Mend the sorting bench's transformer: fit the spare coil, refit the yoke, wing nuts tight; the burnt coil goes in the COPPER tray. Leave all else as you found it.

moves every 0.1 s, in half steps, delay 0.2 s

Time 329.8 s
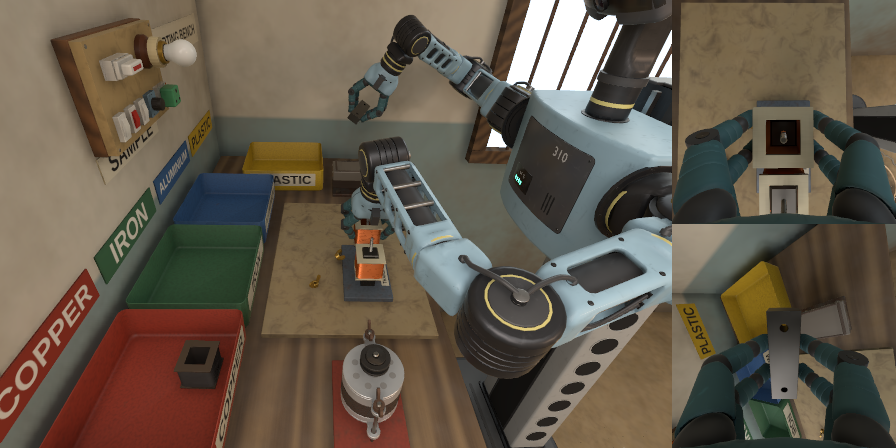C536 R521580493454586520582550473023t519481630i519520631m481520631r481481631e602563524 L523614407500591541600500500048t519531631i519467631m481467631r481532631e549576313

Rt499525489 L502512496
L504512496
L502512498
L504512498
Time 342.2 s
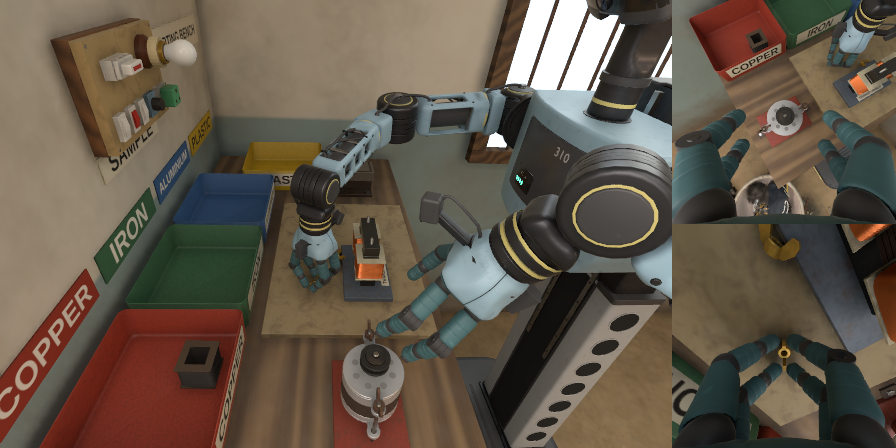C536 R495634387500600500583500444005t519489631i519510631m481510631r481491631e538569450 L526579320454585526549499587080t519548631i519452631m481452631r481548631e613561269

Rt500501499i500496498m500496498r500505498
Rt500504497i500492495m500490495r500510495
Rt500506496i500488494m500487494r500513494
R502496502i500490495r500511495
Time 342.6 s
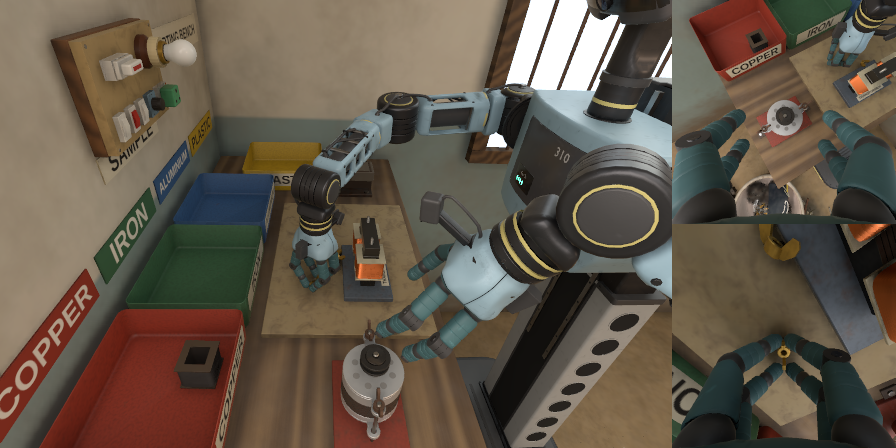C536 R495634387499600500583501444001t519491632i519508632m481509631r481492631e538569450 L526579320454585526549499587080t519548631i519452631m481452631r481548631e612561269

R502492502
R504480502498496500500m500489495r500511495
R504462502500488500500
R506434502500474500500
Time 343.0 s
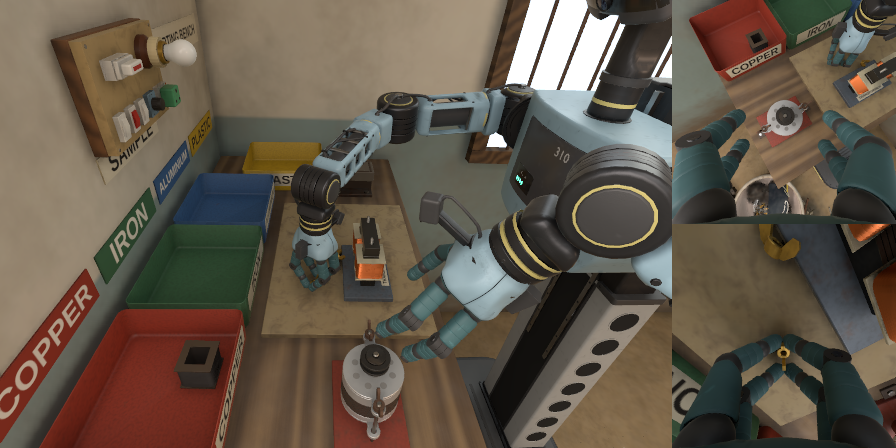C536 R495634387499600500583501444000t519491630i519506630m481507631r481493631e538568450 L526579320454585526549499587080t519548631i519452631m481452631r481548631e612561269

R508406502500454500500e500452504
R516386503500436500500
R530378504500420500500
R554386505500410500500
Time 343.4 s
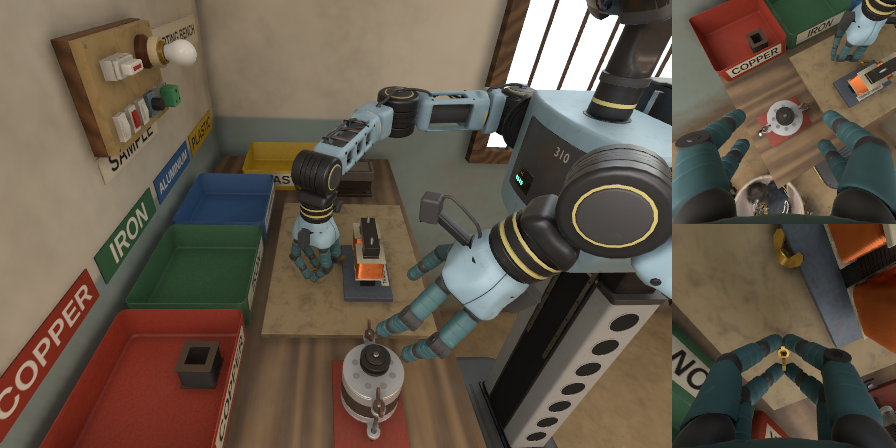C536 R495625387499600500589501455000t519491630i519506630m481508631r481493631e538564451 L526579320454585526549499587080t519548631i519452631m481452631r481548631e613561269

R580406506500408500500
R602428507502410498500e506466542
R616450508502418498500e506474542
R608470508502430498500
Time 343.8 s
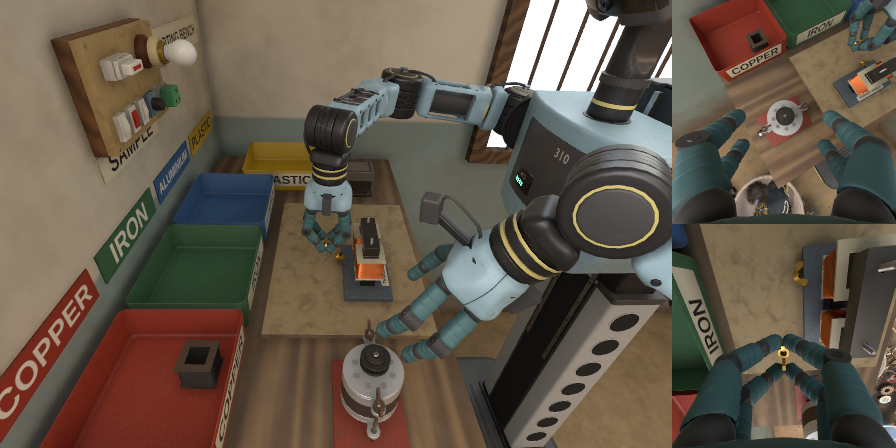C536 R502606387499600499600501501000t519491630i519506630m481508631r481493631e539556455 L526579320454585527549499587080t519548631i519452631m481452631r481548631e612561269

R586490508500448498500
R556500505500466498500
R530508504
R514508503
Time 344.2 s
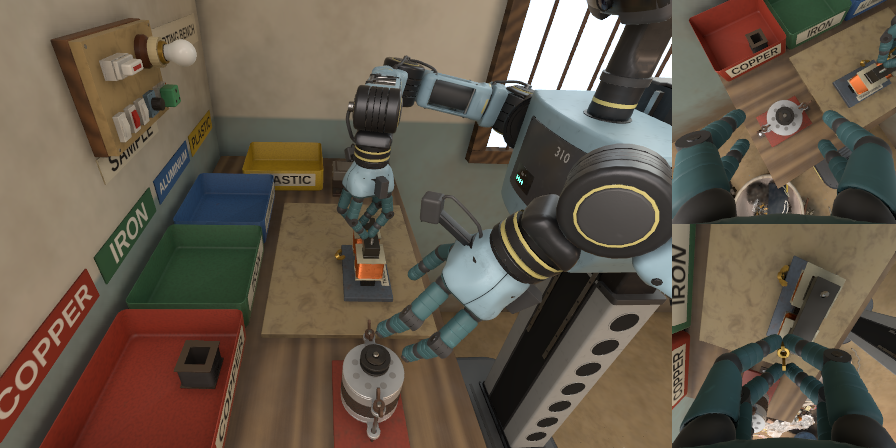C536 R519600388499600500591501541000t519491630i519506630m481508631r481493631e540552462 L526579320454585527549499587080t519548631i519452631m481452631r481548631e612561269

hold
hold
hold
hold
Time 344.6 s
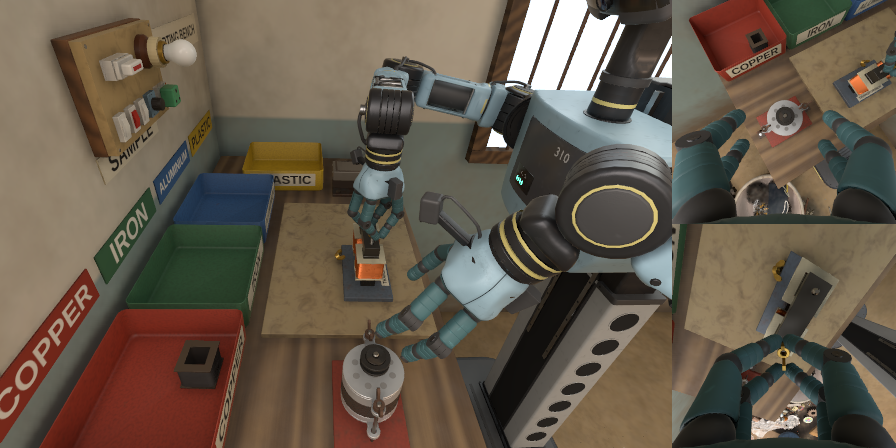C536 R523601388500600500588500548000t519491630i519506630m481508631r481493631e539553463 L526579320454585526549499587080t519548631i519452631m481452631r481548631e612561269

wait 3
R502500502
hold
R502502502
R502504502
R502504502
R502506502
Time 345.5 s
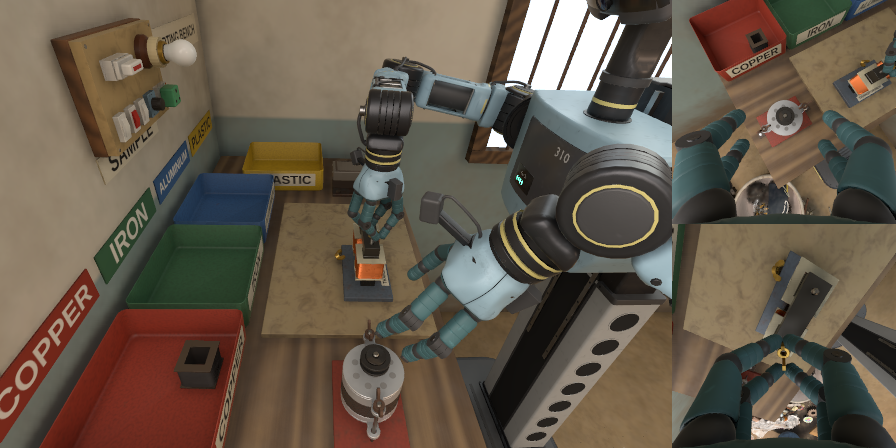C536 R523601388500600500588500548000t519491630i519506630m481508631r481493631e539553463 L526579320454585526549499587080t519548631i519452631m481452631r481548631e612561269

R502506502
R502506502
R502506502
R502508502
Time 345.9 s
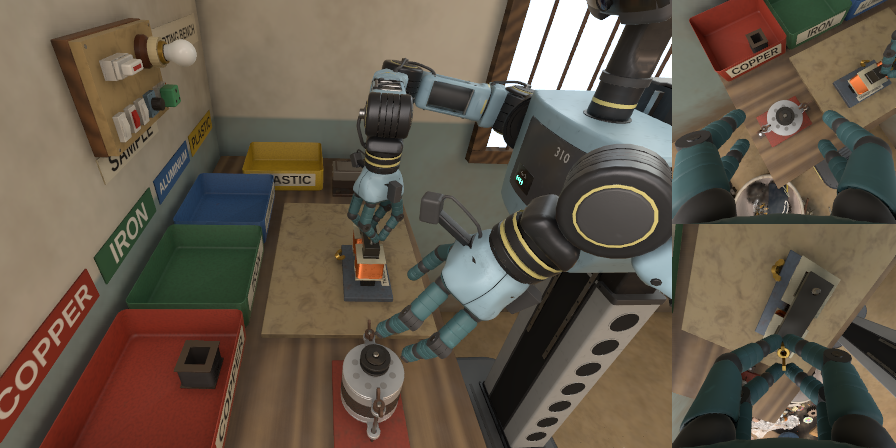C536 R523602388500600500588500548000t519491630i519506630m481508631r481493631e539554463 L526579320454585526549499587080t519548631i519452631m481452631r481548631e612561269

R502510502
R502510502
R502508502500508500500
R502504502500522500500
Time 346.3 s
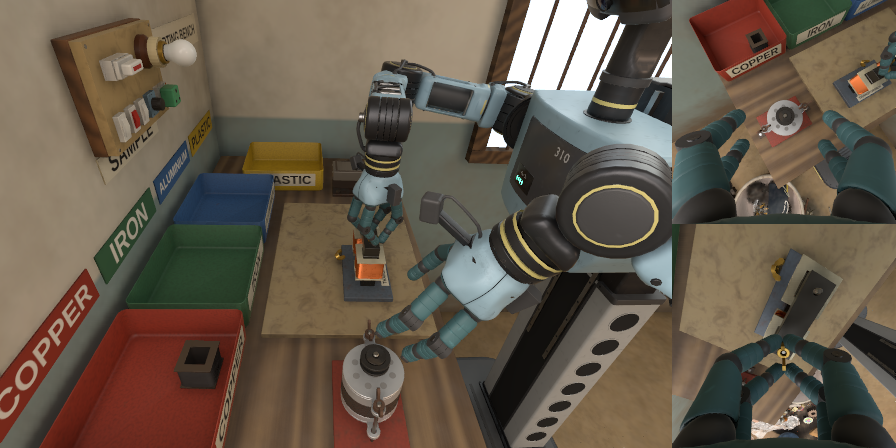C536 R523604388500600500588500548000t519491630i519506630m481508631r481493631e539555463 L526579320454585526549499587080t519548631i519452631m481452631r481548631e612561269

R502500502500546500500
R502500502500572500500e502490500
R502500502500590500500
R502500502500600500500
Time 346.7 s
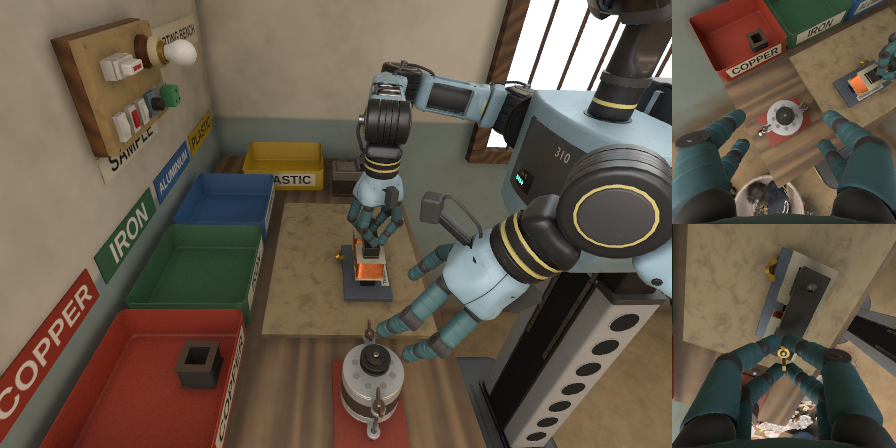C536 R523605388500600500594500534000t519491630i519506630m481508631r481493631e539555463 L526579320454585526549499587080t519548631i519452631m481452631r481548631e612561269

R502500502500604500500
R502500502500604500500e502490500
R502500502500604500500
R502500502500602500500
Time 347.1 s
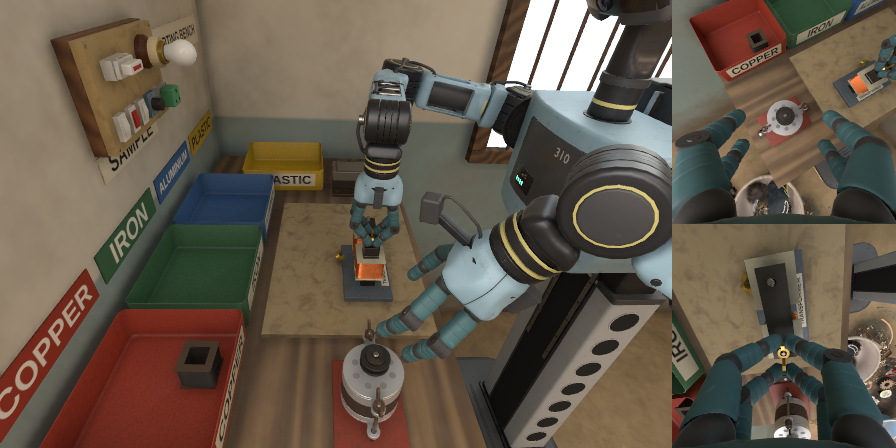C536 R523605388500600500598500479000t519491630i519506630m481508631r481493631e539554463 L526579320454585526549499587080t519548631i519452631m481452631r481548631e612561269

R502500502500584500500
R502500502500552500500
hold
hold
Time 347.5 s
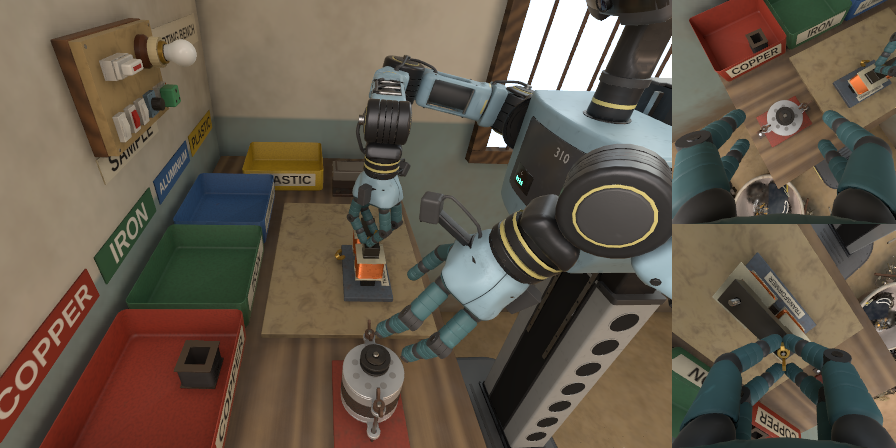C536 R523605388500600500573500432000t519491630i519506630m481508631r481493631e540552463 L526579320454585526549499587080t519548631i519452631m481452631r481548631e612561269

hold
hold
R504498504494500506500t500503499i500496498m500494498r500505498
R506498506485500515500t500499500i500499500m500501500r500501500
R509494511470500530500t500498500i500502500m500502500r500498500
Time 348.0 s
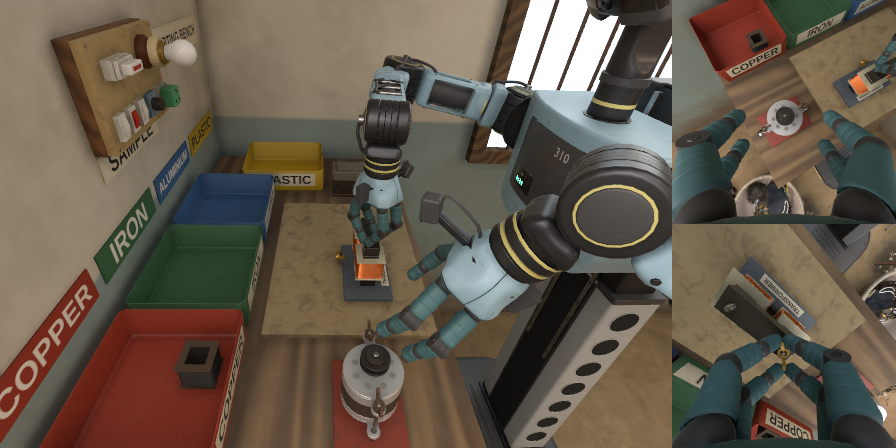C536 R523605388500600500569500428000t519491630i519506630m481508631r481493631e540552463 L526579320454585526549499587080t519548631i519452631m481452631r481548631e612561269

R511492515458500544500i500502500e523498595
R515488517449500551500
R517488513449500551500
R524490493464500536500t500501500
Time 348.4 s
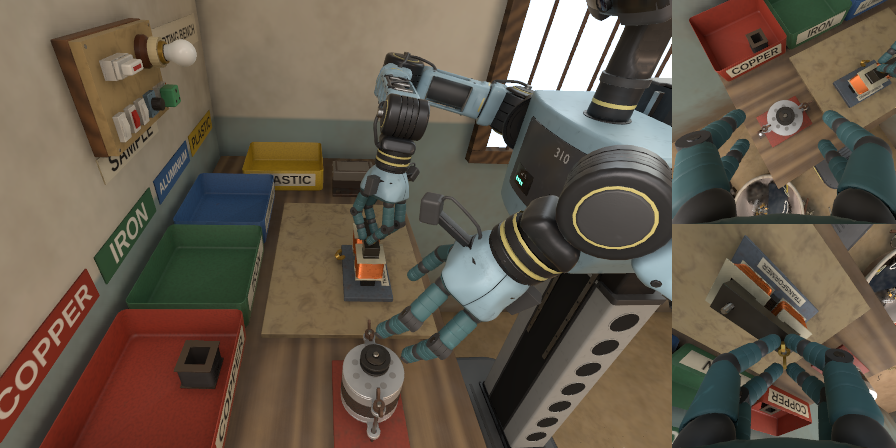C536 R523604389482597484569501428004t519489630i519509631m481510631r481491631e541552472 L526579320454585527549499587080t519548631i519452631m481452631r481548631e612561269

R528494469i500502500m500501500r500498500
R519498447t500500501m500502500r500497500
R501500438t500501500
R468500454
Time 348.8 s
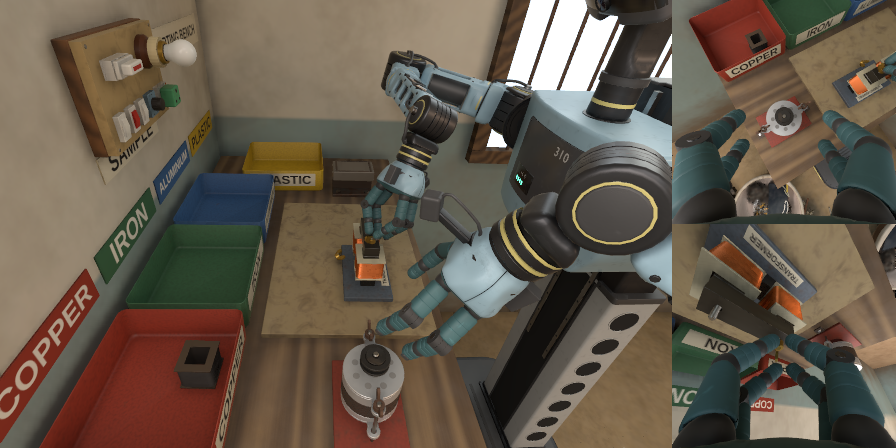C536 R526603387464587466569500428005t519488631i519510631m481510631r481490631e545553483 L526579320454585526549499587080t519548631i519452631m481452631r481548631e612561269

R443500483
R427500526t499501500
R431500562
R456502580t499494502
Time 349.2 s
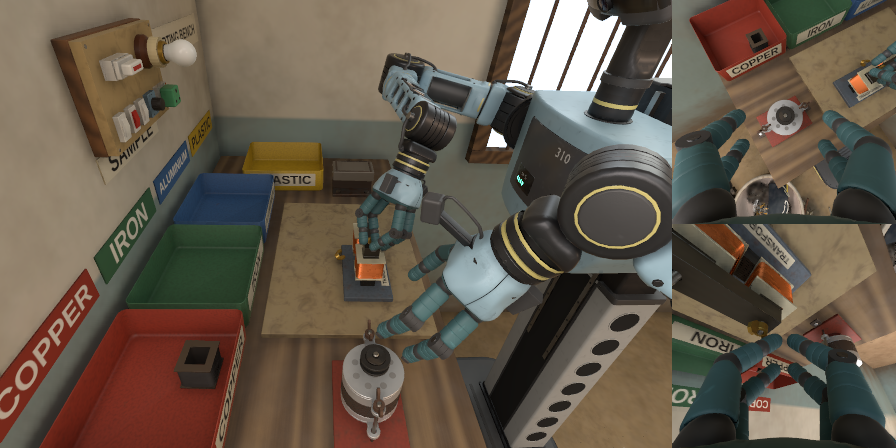C536 R522603381464587466569500428003t519492629i519511631m481512631r481488631e542553476 L526579320454585526549499587080t519548631i519452631m481452631r481548631e612561269

R496504578t499492503e530504570
R544500544t500496501e522494545
R576500506t500499500e505486510
R584502464500498500500i500497499
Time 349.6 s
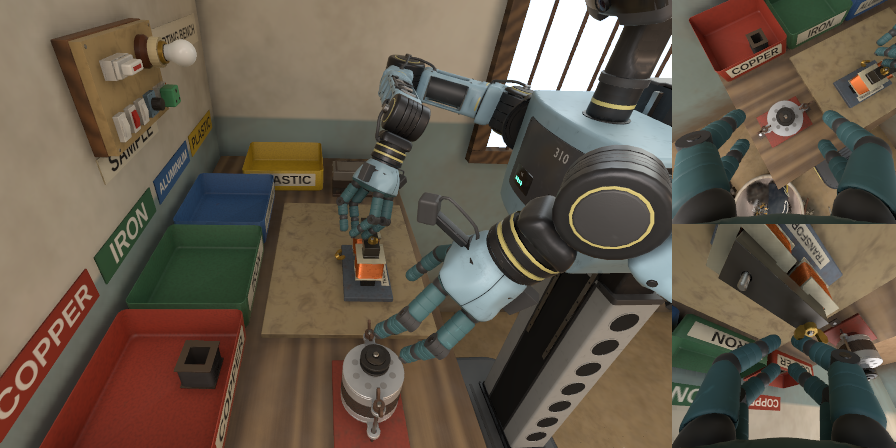C536 R515603391464587465569500427011t518489631i519516632m481512631r481488631e545555485 L526580320454585527549499587080t519548631i519452631m481452631r481548631e612561269

R566500431
R524502423i500504501
R481500437i500504501
R445500477i500502501
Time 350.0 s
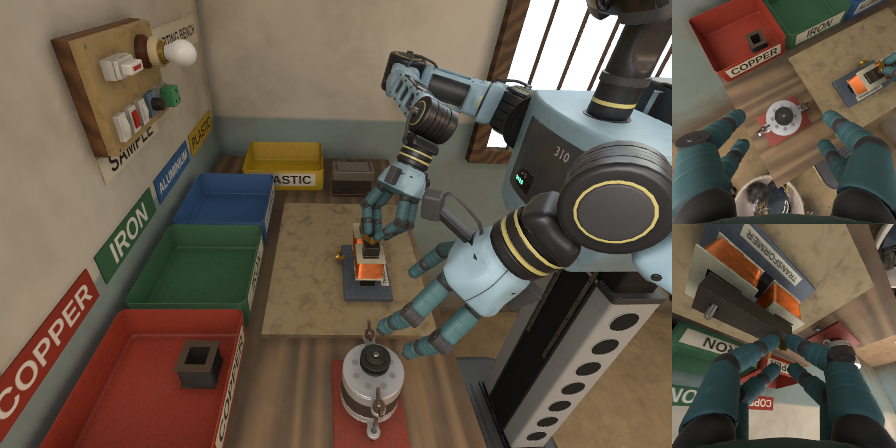C536 R526603386464586465569500428005t518488631i519509630m481512631r481488631e545553483 L527579320454585526549499587080t519548631i519452631m481452631r481548631e612561269

R425500520t500501500
R431500560t500499501
R450502583
R492504578t500492503
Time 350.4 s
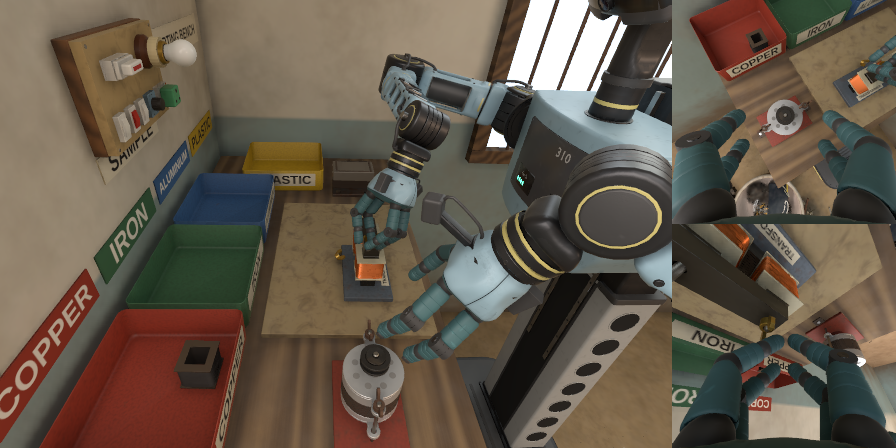C536 R519602382464587465569500428001t519495628i519512631m481512631r481488631e542554476 L527579320454585527549499587080t519548631i519452631m481452631r481548631e612561269

R537500552t500497501e524498545
R572500508t500499500e506488506
R588502471i500496499
R567500435t500501500
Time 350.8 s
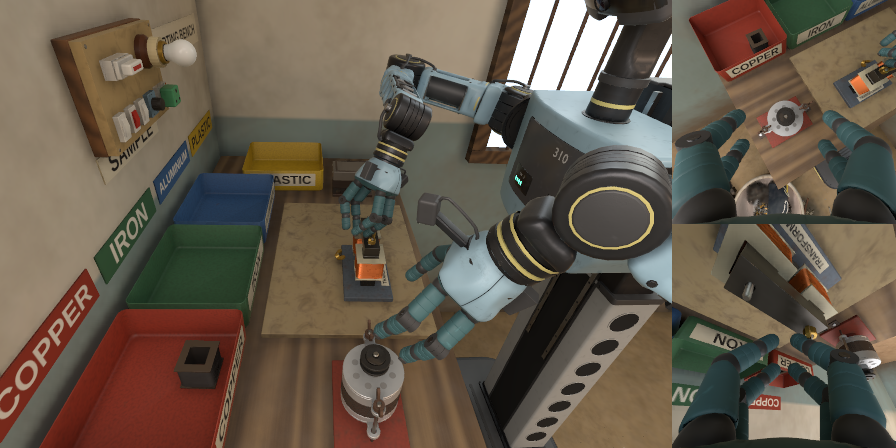C536 R517603392464586465569499428008t519488631i519511631m481512631r481488631e546555487 L526580320454585527549499587080t519548631i519452631m481452631r481548631e612561269

R532500420i500504501
R483500437
R450500469
R427500518
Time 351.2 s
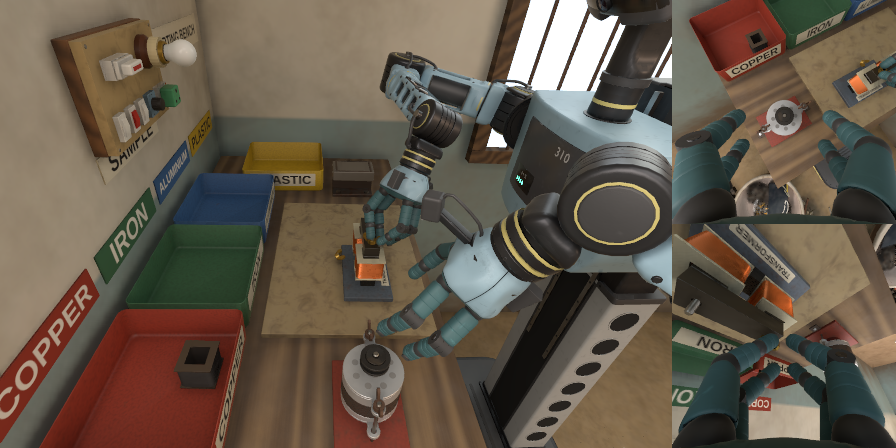C536 R526603383464587466569500428008t519487632i519510631m481512631r481488631e544553480 L526579320454585526549499587080t519548631i519452631m481452631r481548631e612561269

R425498556
R448500579t499495502e527506567
R484506581t499491503
R533502554t500497501
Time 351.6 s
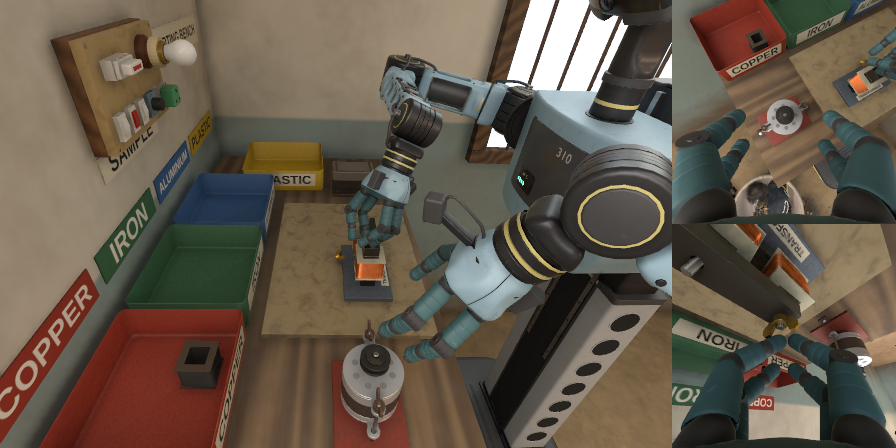C536 R516603384464587466569500428003t519493630i519512631m481512631r481488631e543555478 L527579320454585527549499587080t519548631i519452631m481452631r481548631e612561269

R569500518
R585500474i500496499
R575500438
R534500424t500501500
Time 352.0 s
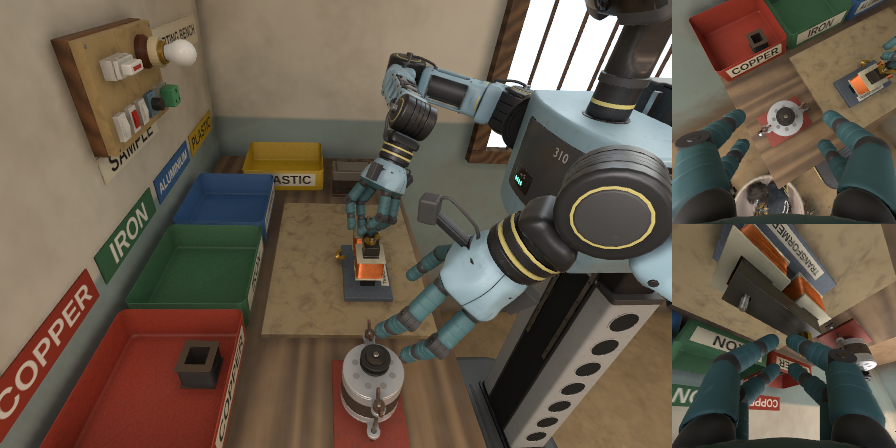C536 R520603392464586465569500428006t518487631i519509630m481512631r481488631e547555487 L526579320454585526549499587080t519548631i519452631m481452631r481548631e612561269

R492500431i500504502
R456500468i500502501
R436500503
R436500535t499499500e510504533
